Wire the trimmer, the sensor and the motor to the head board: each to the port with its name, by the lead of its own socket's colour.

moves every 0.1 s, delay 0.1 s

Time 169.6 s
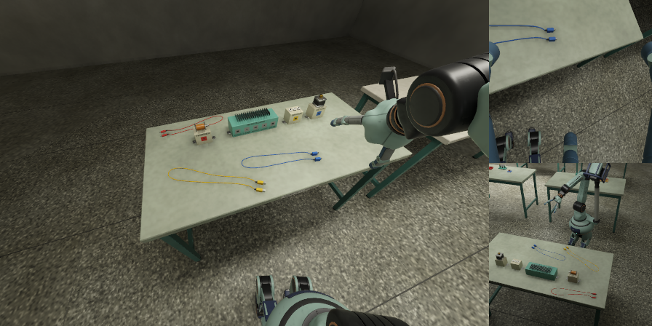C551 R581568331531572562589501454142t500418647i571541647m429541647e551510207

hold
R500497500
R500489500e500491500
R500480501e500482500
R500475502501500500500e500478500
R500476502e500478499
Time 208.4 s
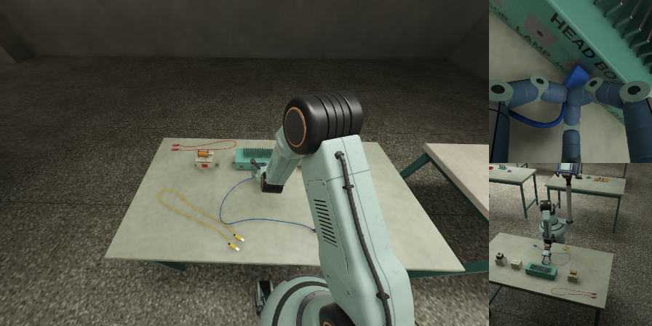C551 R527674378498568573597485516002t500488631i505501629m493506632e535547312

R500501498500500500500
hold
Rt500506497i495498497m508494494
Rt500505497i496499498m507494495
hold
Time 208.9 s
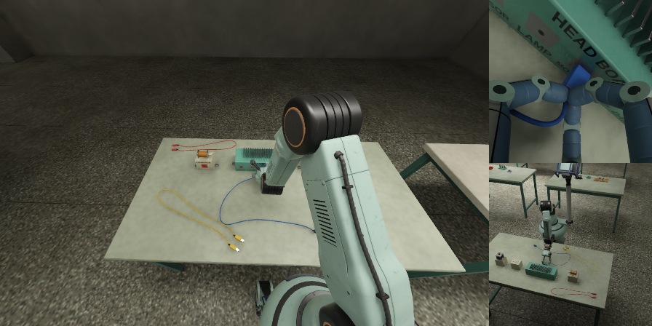C551 R527674377498568573597485516001t500489632i505502630m493506633e535547311

hold
R500500501t500501498i499501499m502497496
R500500502t500495499i507505501m495501498
Rt500491501i512508502m490504499
R500499501t500491501i512508503m489505500
Ri511507503
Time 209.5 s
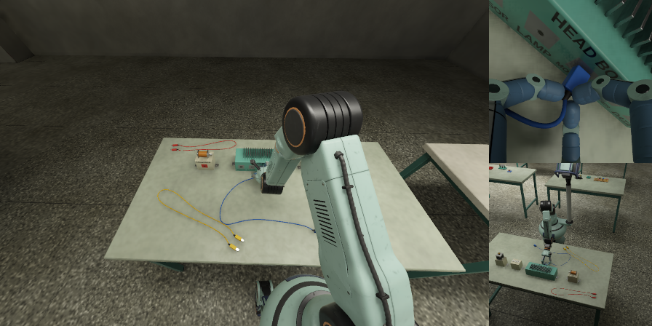C551 R527674377498568573597485516015t500483632i512507631m487508632e535547311

R500499500t500498500i504503501m497502501
R500497498i501501500
R500495497t500497500i502501500m497501500
R500491494t500497500
R500488491
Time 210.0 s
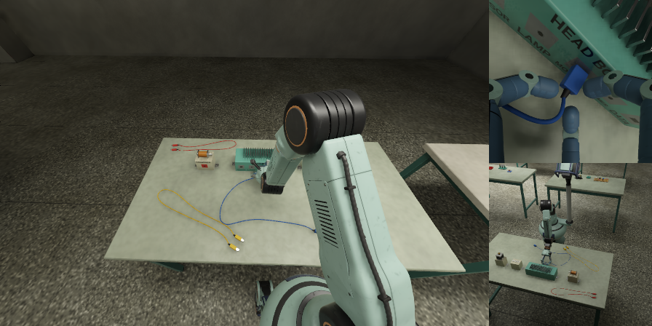C551 R527673376498568573597485516029t500478633i520511633m481511632e535546310

R500483488
R500480486
R500477486
R500477487
R500479490
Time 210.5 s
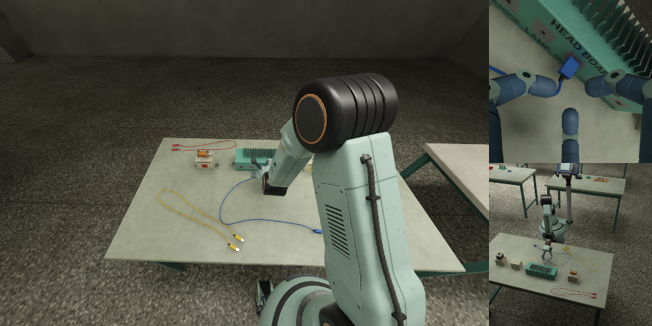C551 R527662369498568573597485516032t500476633i521512633m479512632e536536303

R500484494
R500491497
hold
hold
hold
R501500495t500491502i510506504m490506504
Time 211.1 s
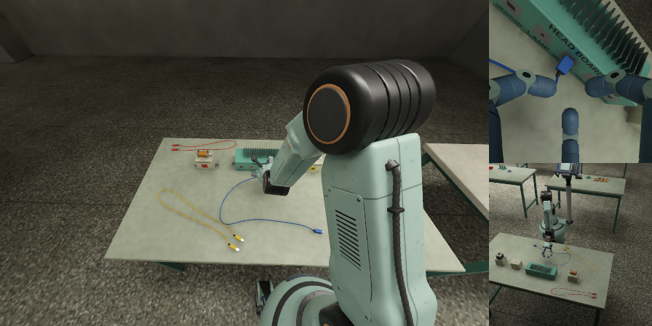C551 R527656367498568573597485516032t500476633i521512633m479512632e538530297

R501500491t500486508i517510512m484510512
R500500490t500479513i517510512m483510512
R499500492i512507508m487507509
R500500495
hold
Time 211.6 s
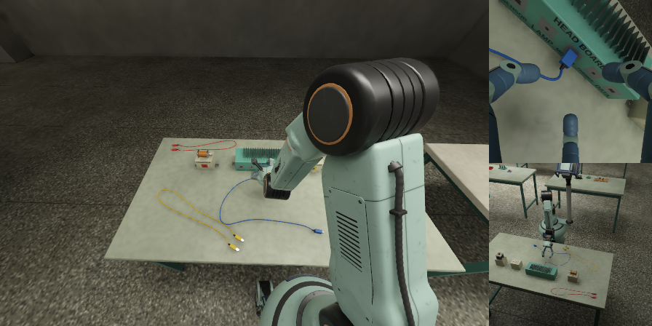C551 R527656363498568573597485516073t500456645i539522645m461522645e537530296

hold
Rt500498500
Ri501501500
Rt500494502i505503502m496503502
Rt500484503i514508503m486508503
Rt500477502i523513502m477513501
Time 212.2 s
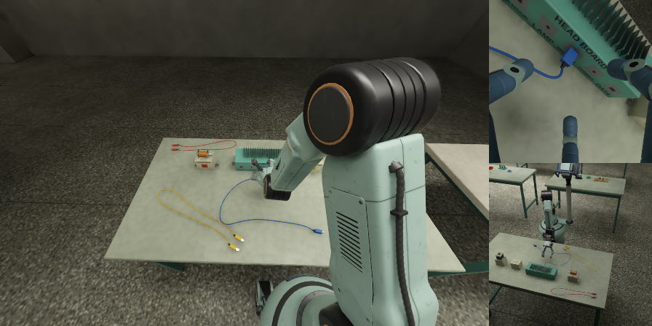C551 R527656363498568573597485516087t500449648i544526647m455526648e537529295

Rt500475498i524514498m477514498
Rt500484498m484509497
Rt500490498
Rt500495499m497502499
hold
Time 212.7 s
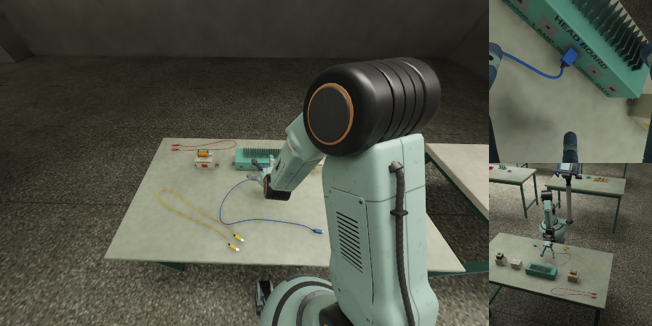C551 R527656363498568573597485516142t500419647i570541647m430540647e537529295

R500499500t500505500i495497500m505497500
R501496496500501500500t500513500i489494500m510494500
R503493491500503500500i490494500m510494500
R507493486500506500500t500509499i490494499m509495499
R511495483500509500500t500506500i490494500m509495500
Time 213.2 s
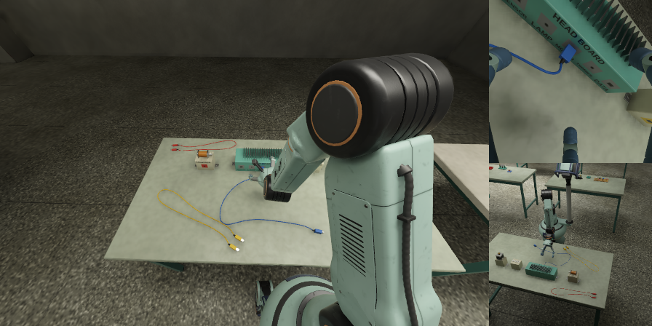C551 R528654360501568573598485513123t500430647i560535647m440535647e537528294

R514497481499512499500t500505500i490494500m510495500
R514499481498513499500t500505500i489494500m510494500
R514500481498514499500t500507500i489494500m510494500
R515502481498514498500t500508500i489494500m510494500
R515503482499514498500t500509500i489494500m510494500
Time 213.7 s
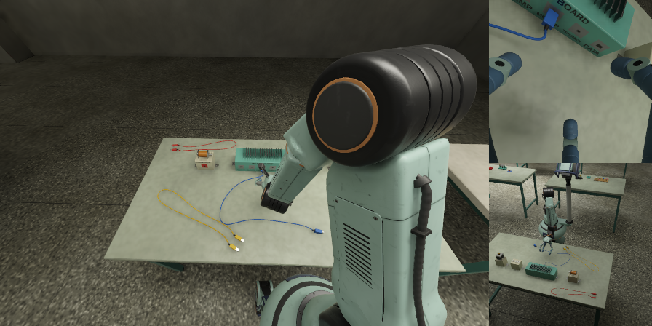C551 R536653350518570569598484490093t500440647i544525646m454526647e536525289

R514503484499514498500t500509500i490494500m510494500
R513502485498513498500t500509500i490494500m510494500
R513503485498514498500t500508500i490494500m511494500
R514504484498514497500t500511500i490494500m511494500
R514505483498513497500t500512500i490494500m511494500
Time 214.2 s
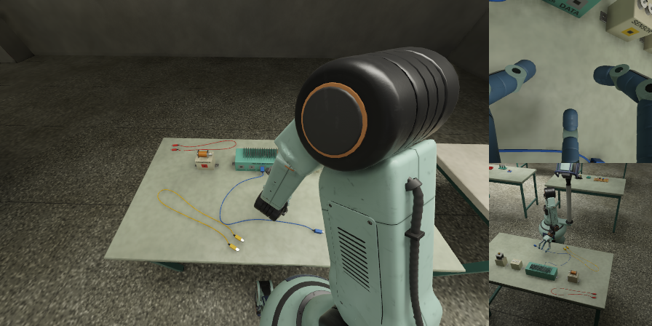C551 R544655340538571560592480466060t500454647i529517647m469518647e532525288

R513505484498513497500t500512500i491495500m511494500
R513505485498514497500t500513500i496497500m505497500
R513505486498514497500t500513500i497498500m505497500
R512505487499513498500t500504499i498499499m503498499
R512505488499513498500t500509496i486492494m514492493
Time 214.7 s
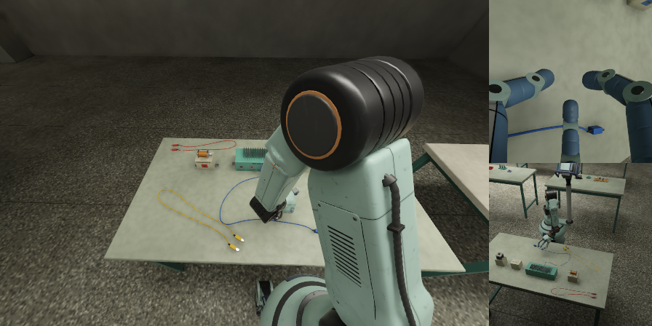C551 R552658331555570546579474445031t500474647i519511647m481511647e529528290

R511505488498513498500t500505500i499500500m501500500
R511505488498514498500t500510497i490494495m510494495
R511505489499514498500t500519491i480488486m520488486
R511505489499514498500t500498501i505503502m495503502
R511505490498514498500m488507506
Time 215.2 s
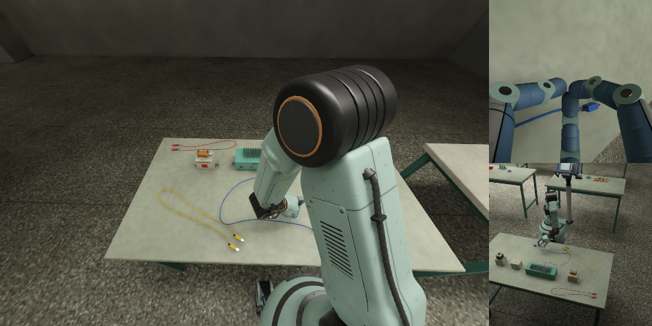C551 R559660324567569529562471427000t500490641i506502640m494502640e527531294

R510505490498514498500
R509505491499513498500
R510505491499513499500
R510505491499513499500
R509506491499514499500
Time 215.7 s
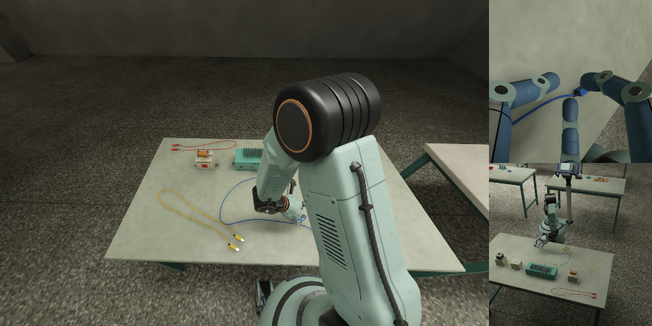C551 R565663318573567509540467415025t500479646i517510646m482510646e528535298

R509506491499514499500
R509506492499513499500
R510506492499513499500
R509506492499514500500
R509506492499514500500
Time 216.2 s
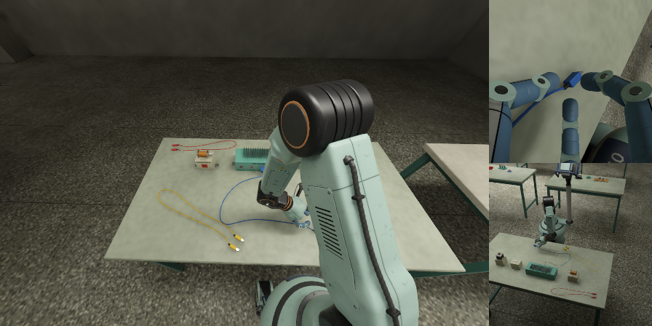C551 R570666313574566488517465408025t500479646i518510646m482510646e531539304

R509507493499514499500
R509508493499513499500
R509508493499511500500
R508508494499510500500
R506508496499507499500
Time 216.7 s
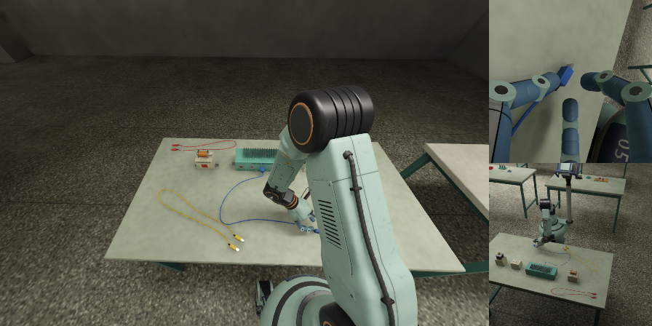C551 R575671308569565469494463407025t500479646i518510646m482510646e537544309

R504507497498504499500
R502504498499502500500
hold
hold
hold
R504503498500501500500
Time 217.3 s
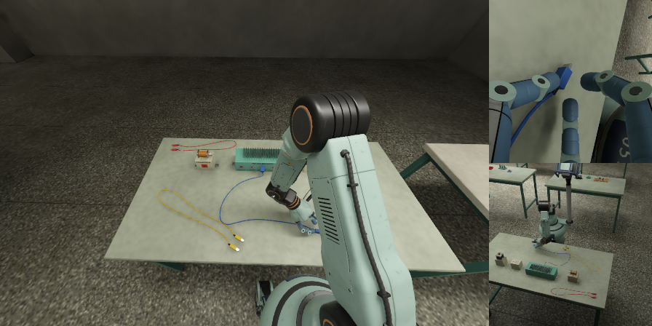C551 R576673307568564464488462408025t500479646i518510646m482510646e539547312

R508507495
R508508495500501500500
R506508496500501500500
R504508497
R502507498
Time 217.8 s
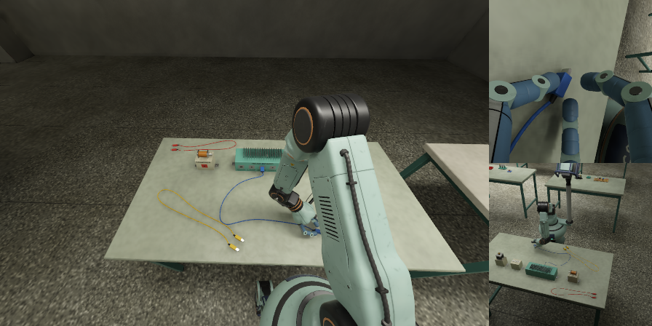C551 R579676305567564463486462409025t500479646i518510646m482510646e541550314

R502507499
R502507499t500505500i496498500m505498500
R501505500t500503500i499499500m502499500
R500503500t500507497i491495496m510495495
R500502500t500504500i496498500m504498500
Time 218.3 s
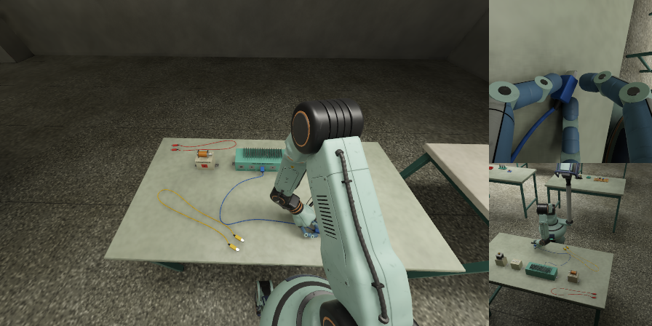C551 R580680304567564463486462409020t500482646i516509646m485509647e541553316

R500502500t500501501i498499501m500500501
Rt500499500i501500500m500499500
Rt500506497i491494494m511492493
Rt500512493i482489488m520487486
R500500500t500515492i480488486m521487485
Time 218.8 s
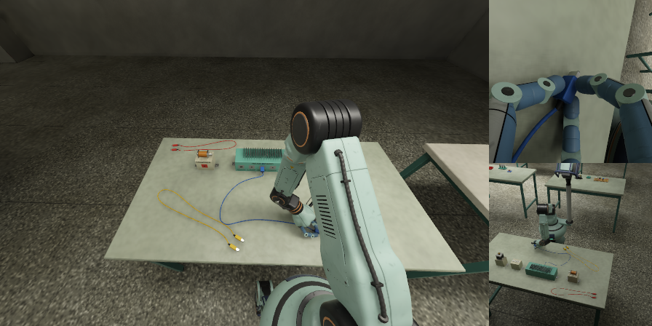C551 R580680304567564463486462409013t500485645i512507645m488508645e541554317

R500498500i481489487m518488487
R499496500i483490488
R500491500i485491490
R500486500t500515492i488493493m516487488
R500484500
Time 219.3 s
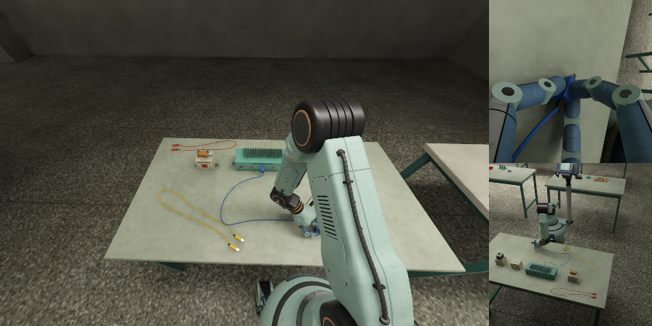C551 R580678304567564463486462409007t500486645i507504642m491507644e541551315

R500485500
R500488500
R500492500t500515491i490494493m516486487
R500496500
hold
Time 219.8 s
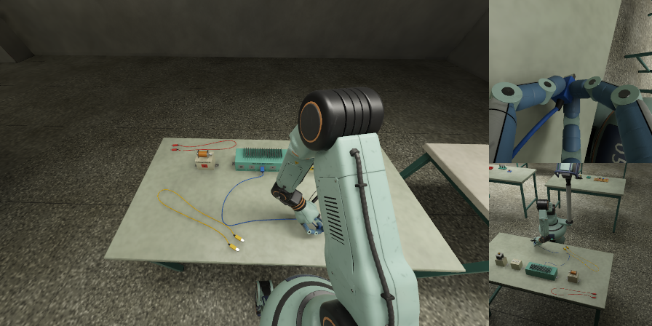C551 R580671304567564463486462409006t500485645i506504642m491507644e542545311

hold
R504495503503501504500
R508491506507501508500t500516491i491494494m516485487
R513491508509501512500
R516493511511501514500
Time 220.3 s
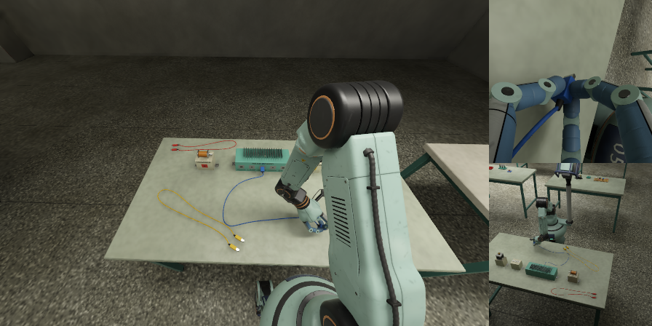C551 R582669305563570466488466407006t500485645i506504642m490507644e546540308

R517494513513500515500i491495495m515484487
R517496513513499514500
R518496514513499514500
R519496514514498513500
R520497515515497513500
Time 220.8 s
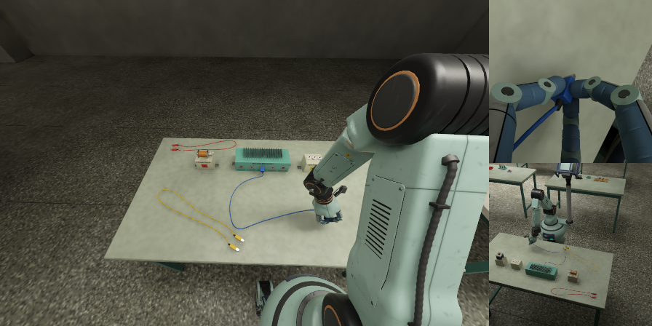C551 R591667313541590484495485401006t500485645i506504642m490506644e561527296

R520498515515497512500t499516491i492495495m515483486
R521498516515496511500
R522498517515495511500
R522498518516494509500t499517490i493495496
R522498518516494508500
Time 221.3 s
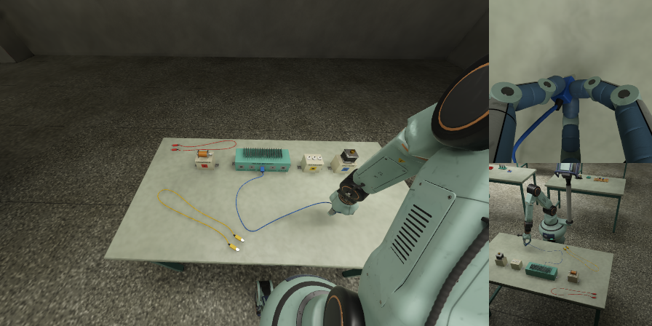C551 R601666322519597513502512401006t500485645i506503642m490506644e574523287

R522499518517493506500
R522499519518493505500
R522499519518493504500t499517490i494496497m516482486
R521500518517492504500
R521501518517492503500
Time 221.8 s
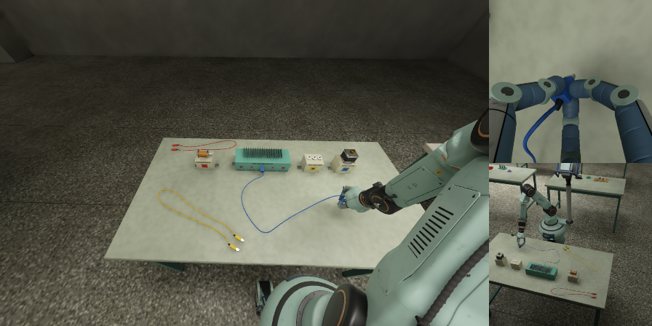C551 R613665333504590544512544411006t500485645i506503642m490506644e588527285

R520502518518492503500t499518490i495496497m516482485
R520503518518492502500
R520503518518492501500
R518503518518492501500
R517503518517492500500t499518489i496497498
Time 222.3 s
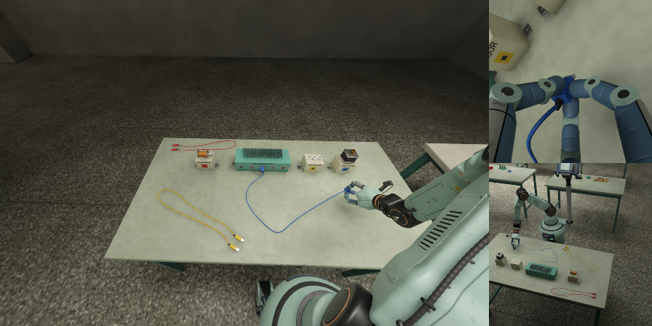C551 R624666344492570570522570432006t500485645i506503643m490506644e605539287

R517503518517492499500
R517504518518492498500
R516505518518492498500
R516505519517492497500t499518489i497497498m516481484
R515505520517492496500
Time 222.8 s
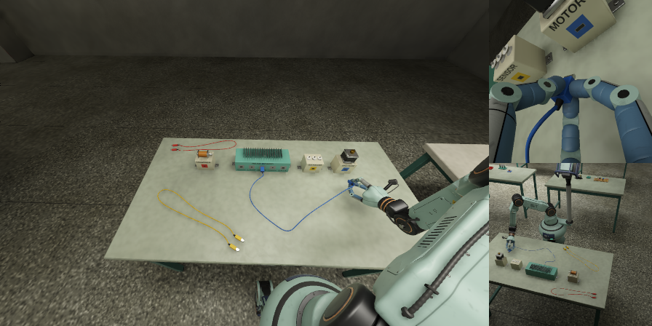C551 R633667354480545587532587462006t500485645i506503643m490506644e620556289

R513506520517492495500
R512507520516492495500t499517490i497498499
R510507519513492495500
R506506516509495496500t499518489i498498499m516480484
R502504512506497497500
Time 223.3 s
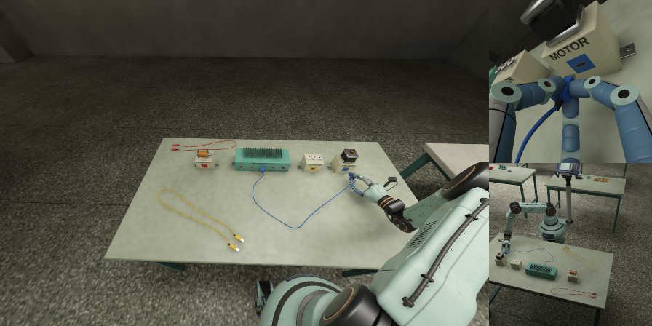C551 R639670365468521592543590495007t500485645i507503643m490506644e627577292

R500502507t499518489
R500501502t499518490m515481485
Rt499518490
Rt499518489
R500501501t499518489i499498499m516480484
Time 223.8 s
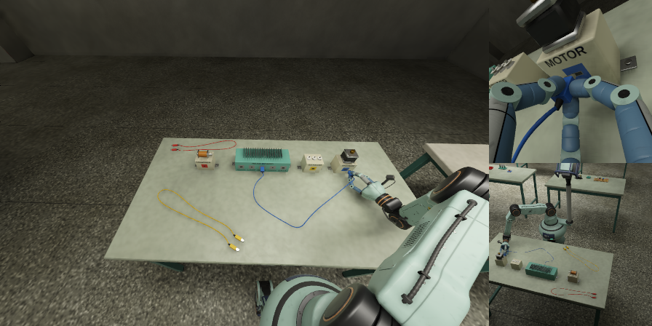C551 R640671369466517592546589501007t500485645i507503643m490506644e628582293

R499506504500499500500t499518489
R497510506499498501500t499518490i499498500
R498509507499498501500t499517490m515481485
R499506507t499518490
R500503508499500500500t499518489m516481484
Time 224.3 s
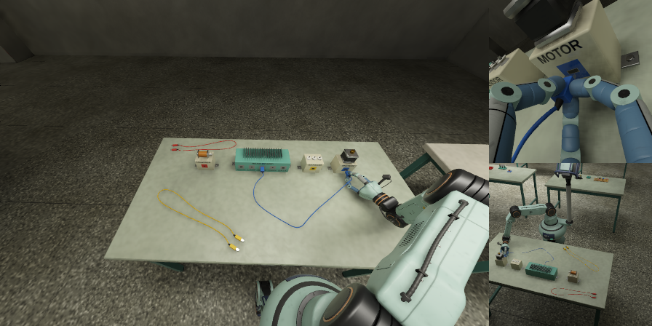C551 R639675371463517591545589501007t500485645i507503643m490506644e627585295

R500501508t499518489
R500501506497500500500t498518489
R500502504496500500500t498517490i499499500m515481485
R500502504497500500500t498518490
Rt498518490m516481484
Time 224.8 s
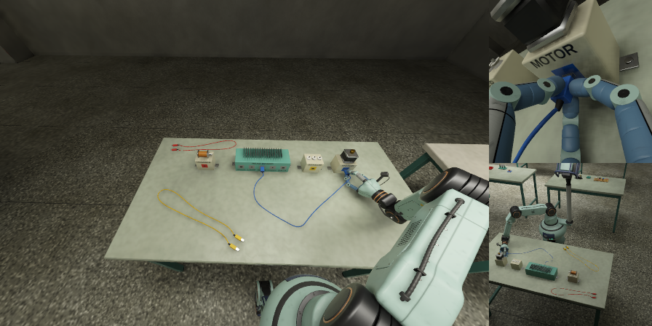C551 R639675374463521590545589498007t500485644i507503643m490506644e627586296

Rt499518490
Rt499518490
R499502503499501500500t498523485i495497497m519479480
R499502503500503500500t498527481i489494493m524477475
R499502503500505500500t498528481m525476474
R498503504501506501500t498525484i489493493
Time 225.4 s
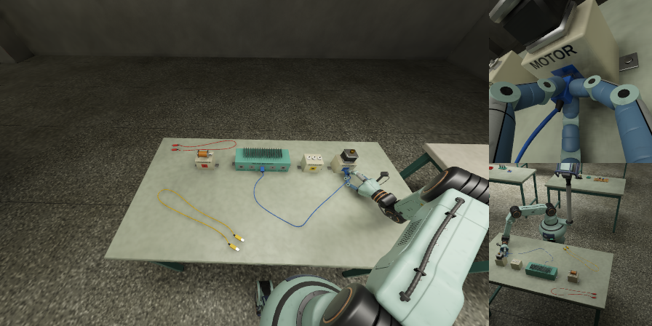C551 R639675374464521591544590497006t500486644i507503643m491506643e626585297

R498503504501507501500t498524484
R499503506501505500500t498524484
R499503507t498525484i490494494m525475473
R500502507t498525484
Rt498525484m524475473
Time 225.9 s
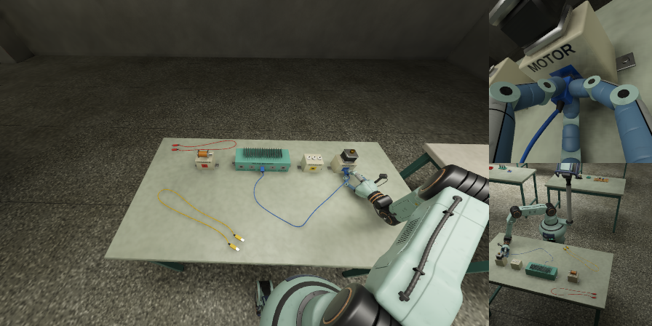C551 R639675375472518594543590496006t500486643i507503642m491506643e625585298

Rt498525484m524475474
Rt498525484m523475475
Rt498529480i487493492m527474469
R499502508t498531478i485491490m529473466
R499502510t498530479m530473465
R499503511t500527483i472485473m531481471
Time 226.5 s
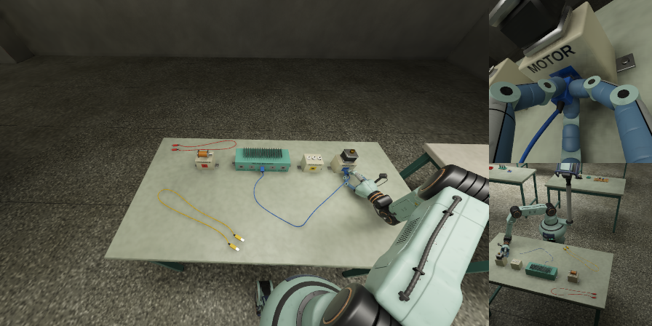C551 R639675375472518594543590496005t500486643i506503642m491506643e625585298

R499503512
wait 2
R497503509
hold
R497503508
R497503505
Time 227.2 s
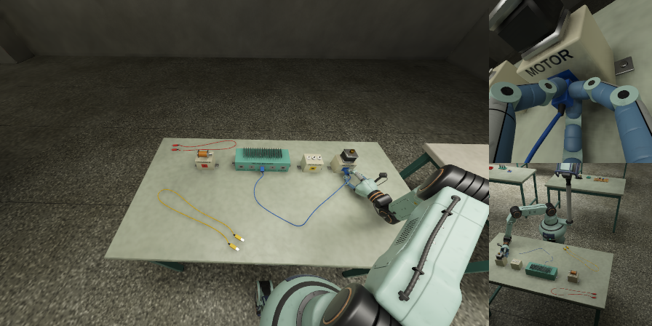C551 R639675376472518594543590496004t500487643i505504641m493509643e625585299

R497503502498500500500t500520488i480488482m523483480
R497502502491500500500t500507497i492495495m509494495
R497502503484500500500t500499500i500501500m499500500
R497501503484500500500t500497500i502502500m498501500
R498501503486500500500t500497500i502502500m498500499
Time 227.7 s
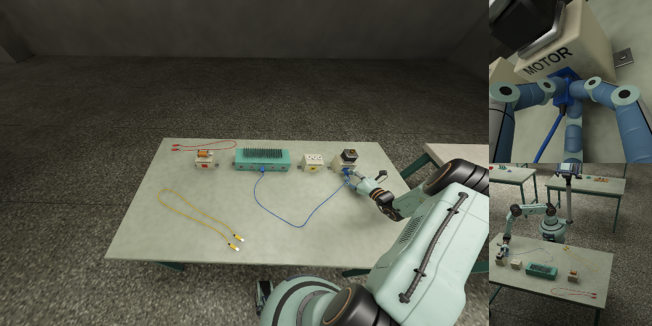C551 R639675375472531591543589483008t500486643i506504642m491510644e624579298

R499501502491500500500i502501500m499500499
R499501501
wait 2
Rm500499499
hold
Rm500498500
hold
R500500500m500498500
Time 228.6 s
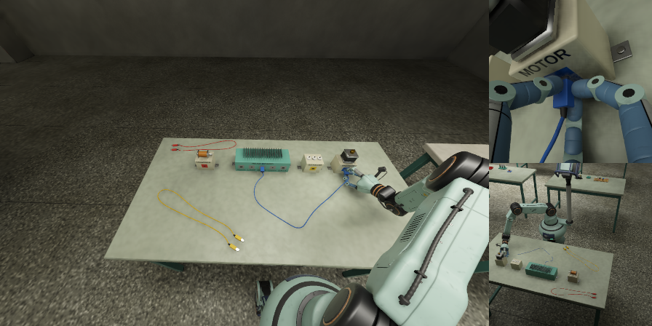C551 R639676375472540587543587474012t500483643i508506642m489511643e621574298

R500500495
R499501490
R499501489500500499500
R499500490500499497500
R499500494502498493500
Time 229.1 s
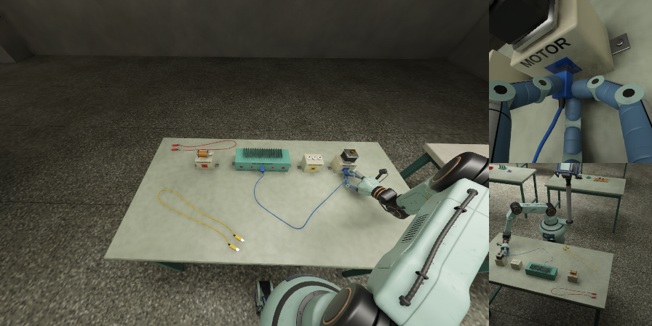C551 R638676372473540587543586474013t500482643i508506642m489510643e622573297

R499500497503497488500m500501500
R499500499504497485500t500500501i505502502m498502501
R498499499504497483500
R498500499504497482500m498501501
R498500499504497483500i502502501m498500501
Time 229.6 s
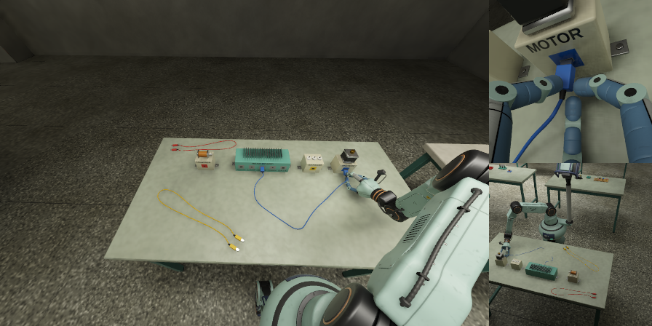C551 R638676370478541588563575481015t500483644i511507643m488511644e621571296

R498500499504497483500t500498501i504502501m496500501
R499500499504497483500t500497502i504502502m495501502
R499501499505497483500t500498501
R499502499505496483500m496504501
R499502499505496482500
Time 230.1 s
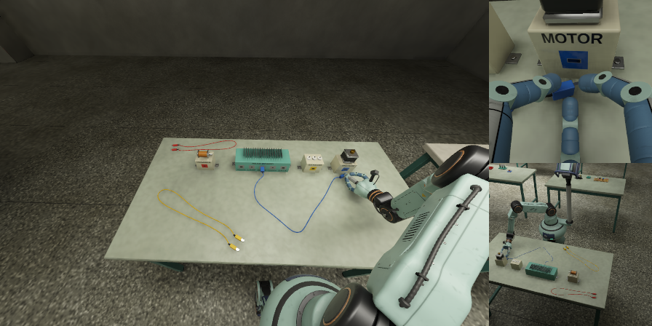C551 R637676370486540590585551490021t500480646i516509645m484508645e620569298

R499503499505497483500m496506501
R499503499505497484500
R499503500504497486500m495506502
R500503500504497490500m494506502
R500503500503498493500t500502501i498499501m499500502
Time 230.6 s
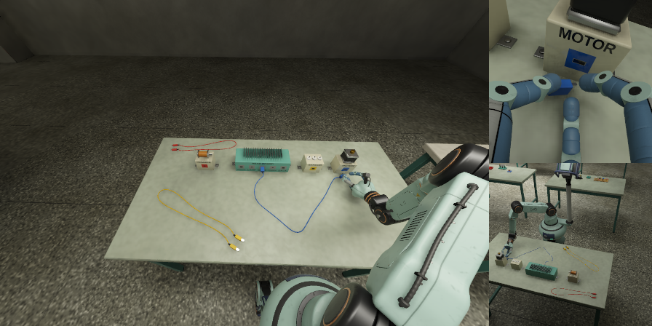C551 R636675369493538592597523498022t500480645i516509645m485510645e618569299

R501503500502499496500m501497501
R501502501t500503501m502496501
Rt500504500i497498500m504496500
Rt500505500i496498500m504497500
Rt500505500i496498500m505497499
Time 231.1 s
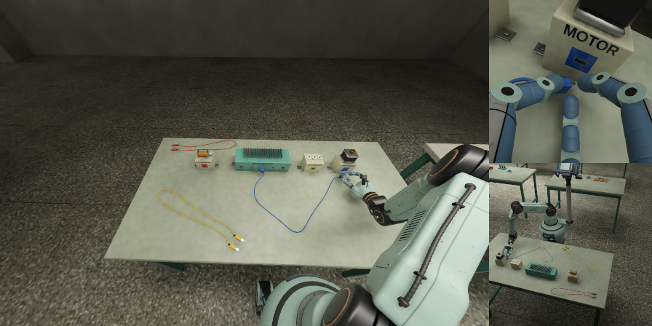C551 R636676369493536593599516501016t500484646i514508646m487508647e618570299

Rt500504500i496498500m505497499
Rt500505500i496498500m504497500
Rt500505500i496498500m504498500
Rt500505500i496497500m504498500
Rt500505500i496497500m504498500
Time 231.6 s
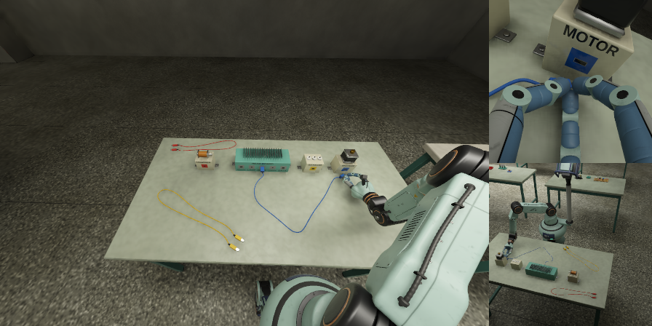C551 R636676369493536593599516501002t500491647i509505647m493504647e619570299

Rt500502499m502499499
Rt500505498i494496497m506496497
Rt500506497m507496496
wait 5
R500499500
R500498501
R501498502t500505498
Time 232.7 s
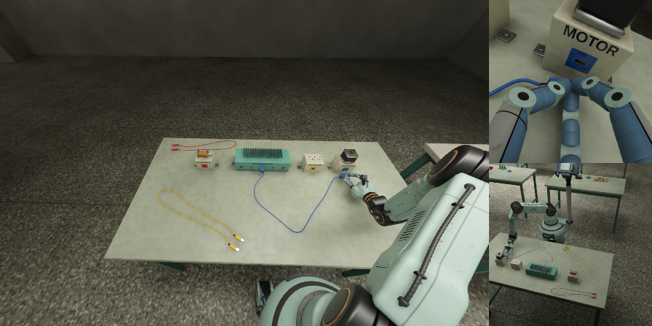C551 R636676369493536593599516501000t500493647i507504647m494504647e619570299

R501498503
R500498503
R500499503
R500500502
Rt500504498
